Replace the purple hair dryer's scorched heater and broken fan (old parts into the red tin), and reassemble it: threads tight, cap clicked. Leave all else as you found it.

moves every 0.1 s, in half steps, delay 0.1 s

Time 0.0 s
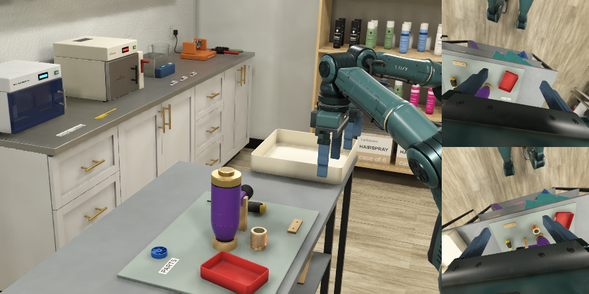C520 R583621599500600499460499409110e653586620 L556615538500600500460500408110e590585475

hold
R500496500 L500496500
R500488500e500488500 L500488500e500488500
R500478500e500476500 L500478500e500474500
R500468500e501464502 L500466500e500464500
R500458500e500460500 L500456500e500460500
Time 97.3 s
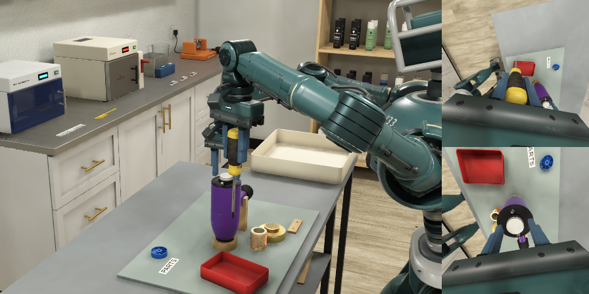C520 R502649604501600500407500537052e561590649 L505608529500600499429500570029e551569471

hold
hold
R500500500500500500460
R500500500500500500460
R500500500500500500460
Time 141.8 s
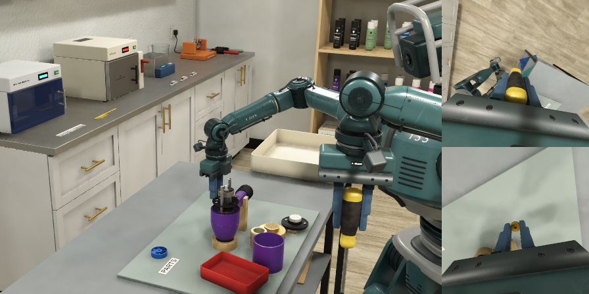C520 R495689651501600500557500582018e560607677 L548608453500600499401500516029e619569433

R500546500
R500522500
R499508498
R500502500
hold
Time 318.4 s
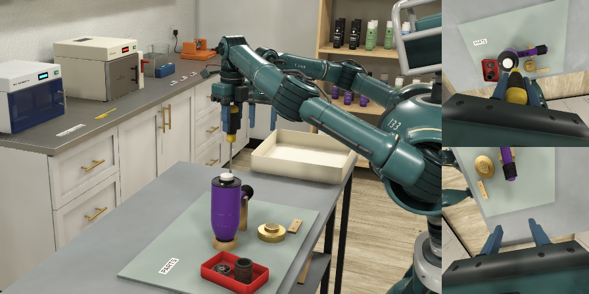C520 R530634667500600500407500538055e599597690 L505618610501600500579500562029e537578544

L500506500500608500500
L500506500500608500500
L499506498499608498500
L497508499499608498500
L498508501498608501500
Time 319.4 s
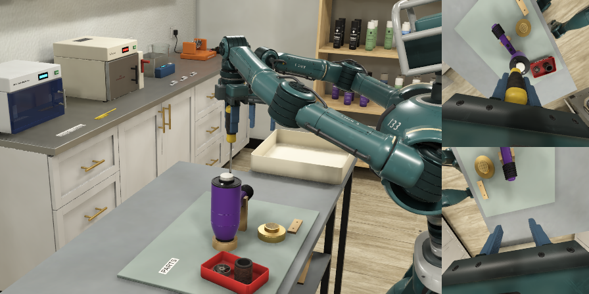C520 R530634667500600500407500538055e599597690 L505618610499600500523500403029e535581544

L498508501498608501500
L498508501499606498500
L497508499499594498500
L497506499498576501500
L500506500498546501500
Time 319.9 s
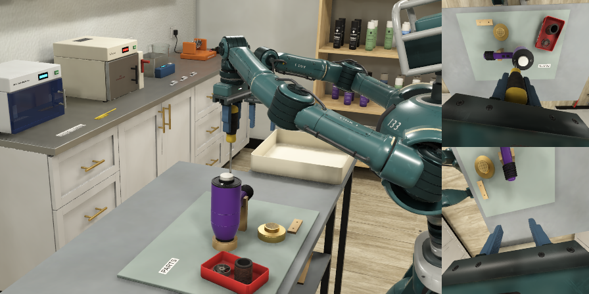C520 R530634667500600500407500538055e599597690 L504618610500600501435500424029e535582544

hold
hold
hold
L497498499500498500500
L497492499500488500500
L500490500500452500500e505486502
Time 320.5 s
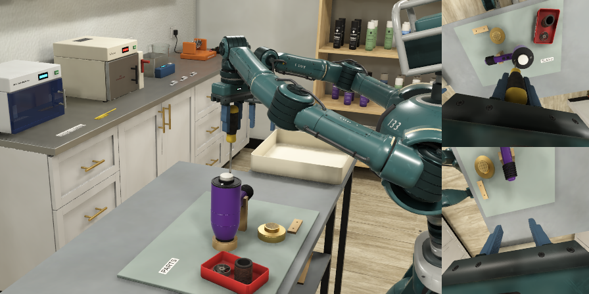C520 R530634667500600500407500538055e599597690 L504618610499600500427500432029e535582544

L502492499500416500500
L502496499500400500500
L500500500500398500500
L500500500500398500500
L500500500500396500500
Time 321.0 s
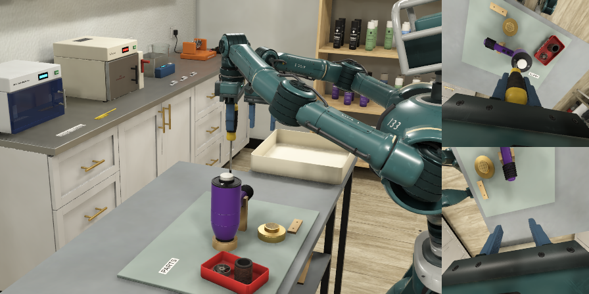C520 R530634667500600500407500538055e599596690 L504617610500600500490500400029e536580544

L502500499500396500500
L502498499501398502500
L500498500501398502500
L500500500500396500500
L501500502500396500500
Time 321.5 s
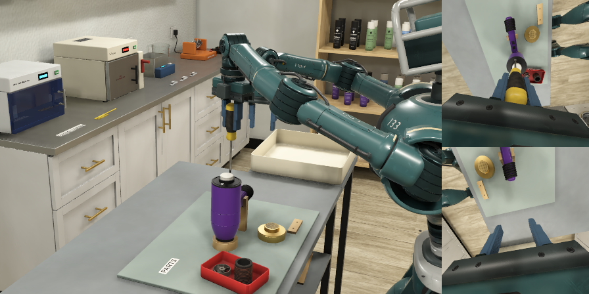C520 R530634667500600500407500538055e599596690 L505617610499600499577500436029e536579544

L501500502500398500500
L500500500500398500500
L500500500500396500500
L500500500501396502500
L500500500501404502500
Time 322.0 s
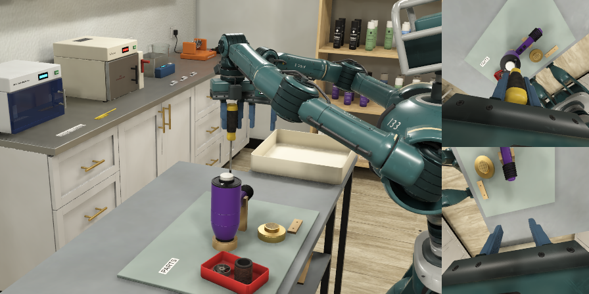C520 R530634667500600500407500538055e599596690 L505617610501600499596500528029e537578545

L500502500500440500500
L500506500
L501512502500502500500
L500512500500508500500
Le503496496
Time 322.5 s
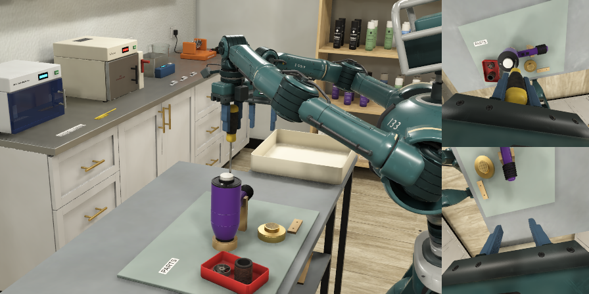C520 R530634667500600500407500538055e599596690 L505618610500600500574500567029e536578544

hold
hold
hold
L500508500500546500500
L500508500500590500500
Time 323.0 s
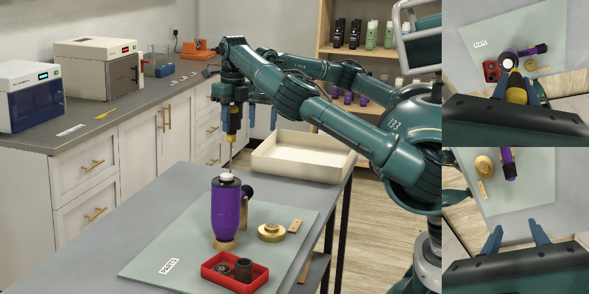C520 R530634667500600500407500538055e599597690 L505618610500600500575500566029e537577544

L498508501499606498500
L497508499499608498500
L499508498500608500500
L499508498500606500500
L498508501497600499500
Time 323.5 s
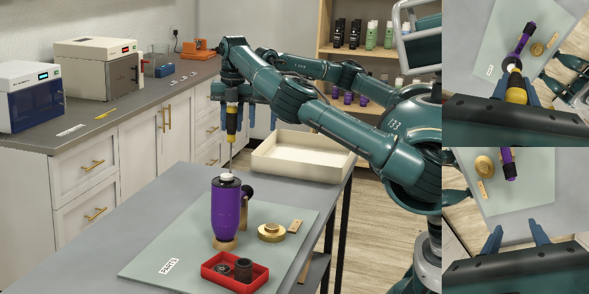C520 R530634667500600500407500538055e599597690 L505618610500600500598500479029e536579543

L498508501497594499500
L500508500499586498500
L499508498500580500500
L499508498500576500500
L497508499497576499500
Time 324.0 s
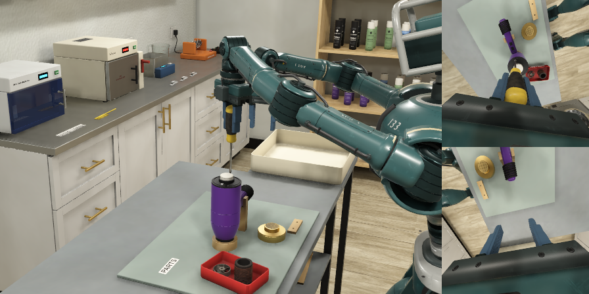C520 R530634667500600500407500538055e599597690 L505618610499600500550501413029e535580543

L498508501497576499500
L500508500497574499500
L499508498499556498500
L499508498499538498500
L499508498499530498500
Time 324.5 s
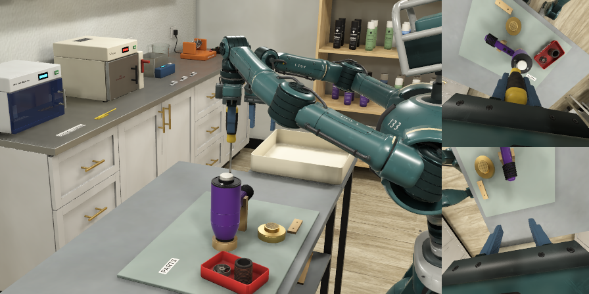C520 R530634667500600500407500538055e599597690 L505618610499600500493500400029e535581543

L500508500498528501500
L500500500500490500500
hold
hold
hold
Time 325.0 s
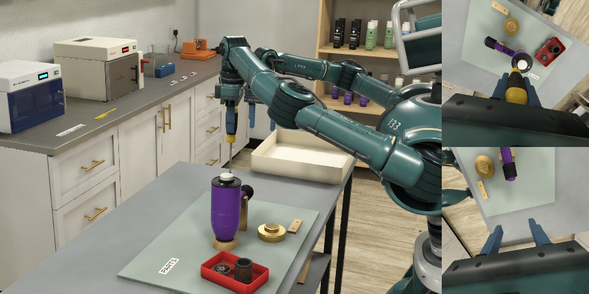C520 R530634667500600500407500538055e599597690 L504618610499600501485501401029e535581543

hold
R500512488 L498482501500496500500
R503528473 L500462500500494500500
R507552451 L502442492498500501500
R509572433 L506436478498508501500
R510584422 L509448445500510500500e490466444
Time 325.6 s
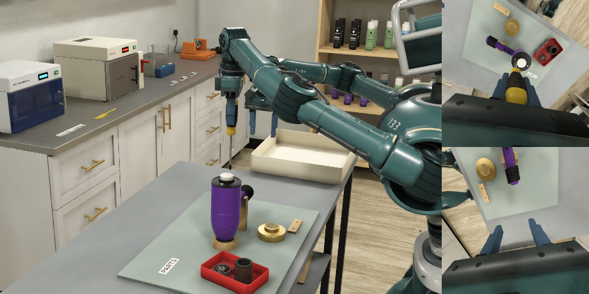C520 R531640661500600500407500538055e599599690 L504611610499600500486500401029e537578545

R508588416 L510464410502506499500e478460389
R509590413 L510476381509502495500e475466350
R510588415 L510484364519498489500e477492325
R509576424 L504496358534492483500
R507566434 L498504360544486480500
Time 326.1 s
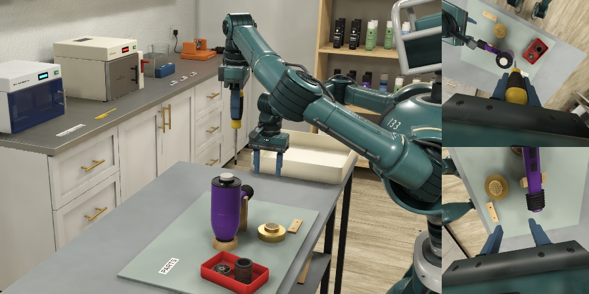C520 R534664638501600500407500538055e591608686 L507601585502600508482508402029e533570514

R507562442 L496512361549484478500
R508564441 L497522362555484476500
R507566442 L499532366557482475500
R504554457 L500530388548484478500
R503536480 L502524421535490485500
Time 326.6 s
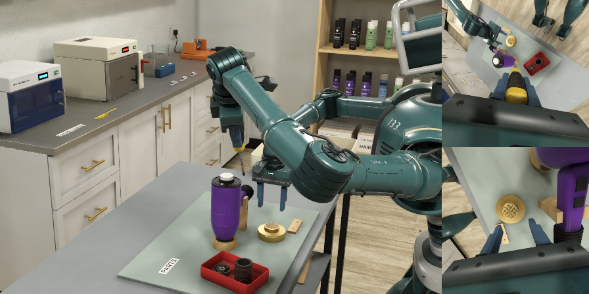C520 R536683621501600500407500538055e583618678 L506605547515582554503555416029e541592465

R503522496 L502514462518494492500
R500512500 L500506488
R500506500
R500502500
hold
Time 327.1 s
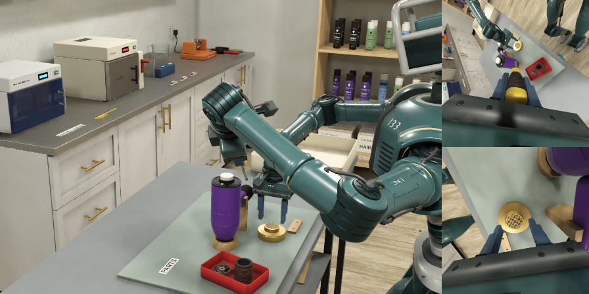C520 R536689618500600500407500538055e581621676 L507609536517571568511567427029e550600454

hold
R500522500
R501542497
R503538496
R502522499
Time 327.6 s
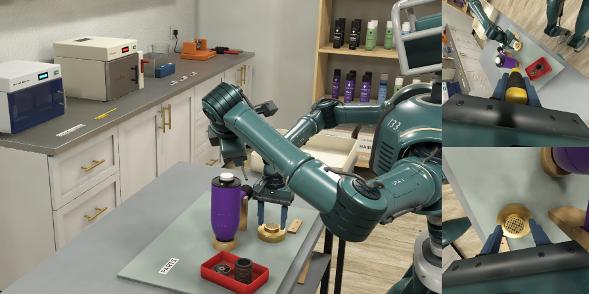C520 R536694618501600500407500538055e581623676 L507609536517571568512567427029e550599454

R500510500
hold
R500502500500500500460 L500500500502500499500
R500502500500500500460
R500502500500500500460
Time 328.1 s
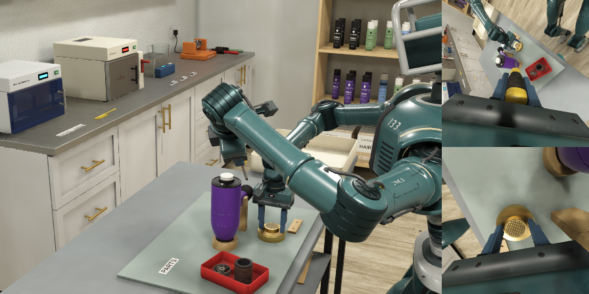C520 R536696618501600500407501538052e581624675 L507609536518571568512567427029e550600454

R501502502500500500460
R501502502501500502490
R498502501501500502490
R498502501500500500490
R498502501500500500490
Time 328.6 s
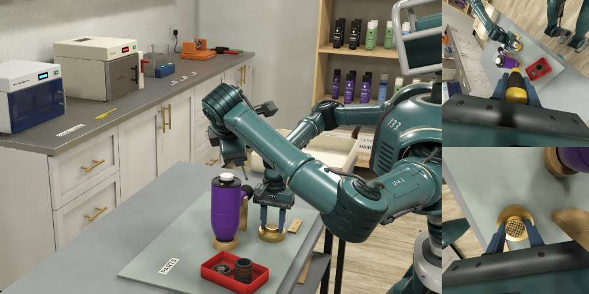C520 R537696618500600500407500537040e581624676 L507609536518571568512568427029e550600454

hold
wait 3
R499474503
R499442503e501468511
R500408500e500450512
R502386499e498442508
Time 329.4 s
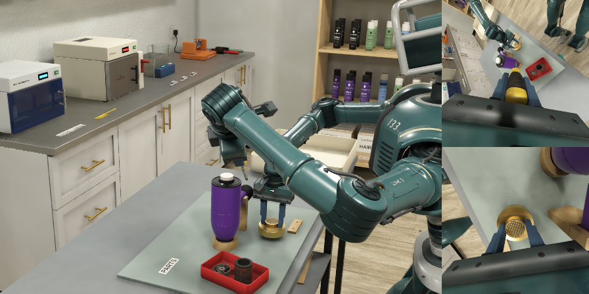C520 R536690618500600500407500537040e582621677 L507609536518571568512568427029e550600454

R502376499e500438509
R500376500 L500500500
R495376498
R485380494
R458398482
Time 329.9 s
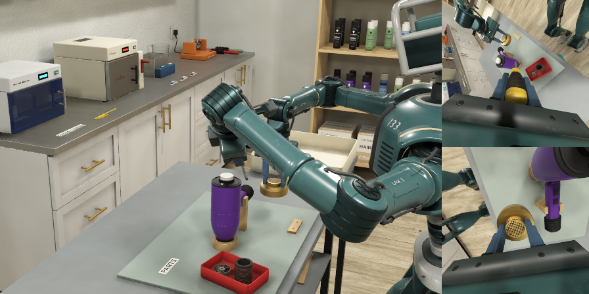C520 R536657618500600500407500537040e581605678 L507609536518571568512568427029e550600454

R426420470
R403454460
R391484455
R395504457
R410512465
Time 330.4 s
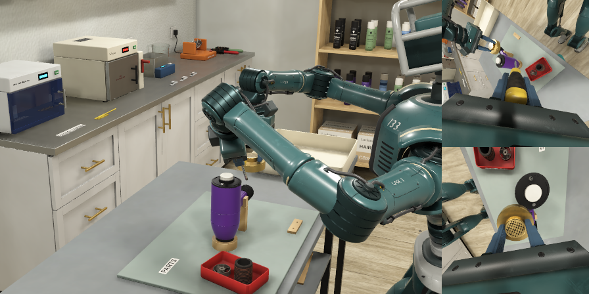C520 R516638609501600500407501537040e568596661 L507609536518571568512567427029e550600454

R440520478
R472526490
R491522500
R498514501
hold
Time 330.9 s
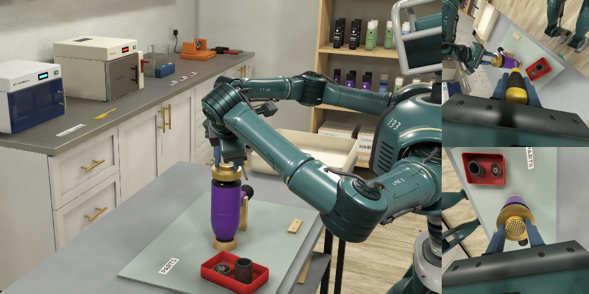C520 R502643604500600500407500537041e562597648 L507609536518571568512568427029e550600454

R500502500
hold
hold
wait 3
R500510500
R500520500
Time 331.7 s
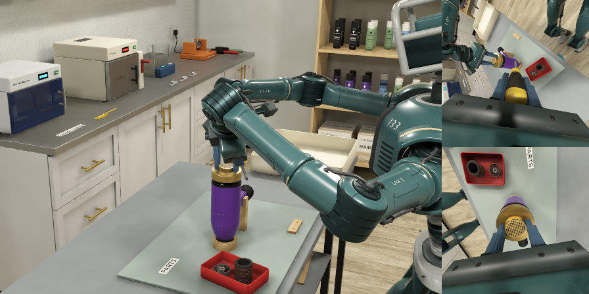C520 R502644604500600500407500537042e562598648 L507609536518571568512568427029e550600454

R500520500
R500514500
R500516500
R500520500
R498524501
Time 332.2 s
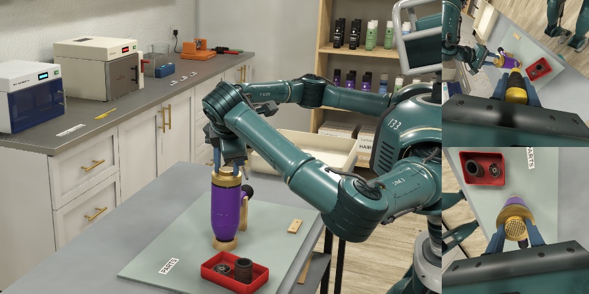C520 R502646604500600499407500537042e562599648 L507609536518571568512568427029e550600454

R499528503
hold
R499528503
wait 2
R499520503
R499512503
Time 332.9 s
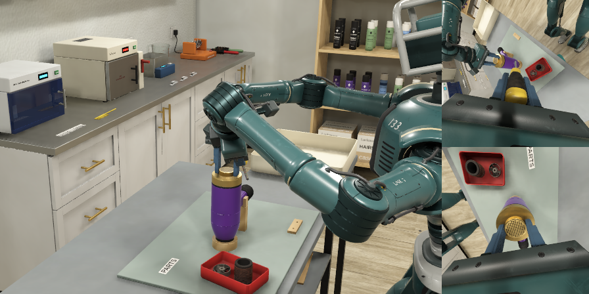C520 R502647603500600499407500537042e562600648 L507609536517571569512568427029e550600454

R499506503
R499502503
R499498503
hold
hold
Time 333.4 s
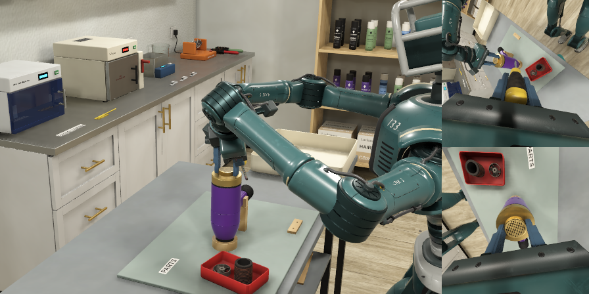C520 R502647604500600499407501537042e562599649 L507609536518571568512568427029e550600454

R500498500
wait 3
R500500500503500501515
hold
hold
R500502500500500500500
R500498500
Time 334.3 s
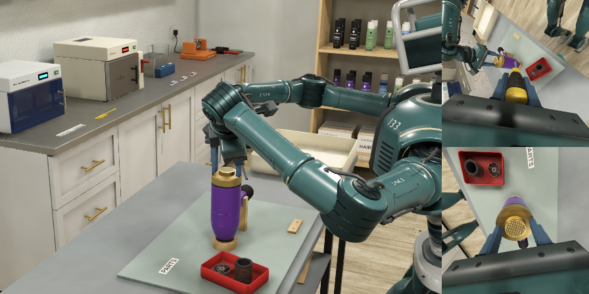C520 R502646604500600500407500538057e562599648 L507609536518571568512568427029e550600454

R501474502
R502450504499506498500
R508446511493528495500
R515454519489552492500 L500500504
R520462528484570488500 L504502528
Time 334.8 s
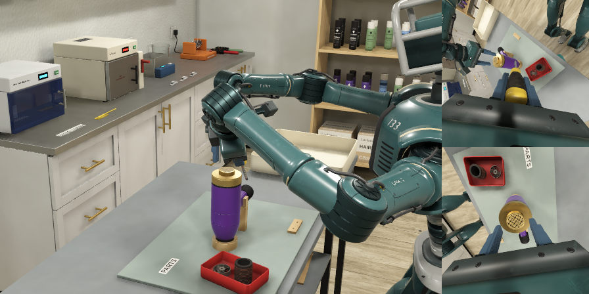C520 R503638605502600498411502546057e563595649 L507609536518571569512568427029e550600454

R523466533483580486500 L508506557
R524470535481582486500 L511508587
R520468532481584486500 L515508610e456486549
R519470531481584483500 L515510619e454484557
R520470528484584479497 L516510621e452482567
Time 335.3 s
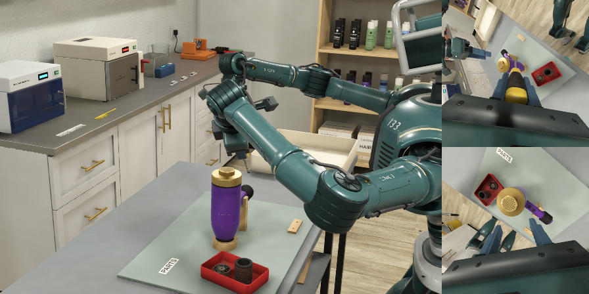C520 R508628613505597478466522591057e569594661 L509610554518571568512567427029e543598461

R520472523484582475500 L516510621
R518474520484580470497 L515510622
R516478516483578466500 L515512622
R515478515483578461500e522494524 L514512620e466484592
R516478512482576459500 L513510611
